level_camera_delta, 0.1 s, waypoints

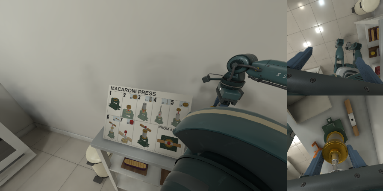R 334 289 334, 0 100 -1, 43 1 90, 58. L -394 75 -68, 0 100 0, 71 0 71, 110. Base. Head -45 32. Camera 491, 0 53 85, 100 0 0

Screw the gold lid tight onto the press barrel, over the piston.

R500500502500501500513 L500501500 B500500500 E502500
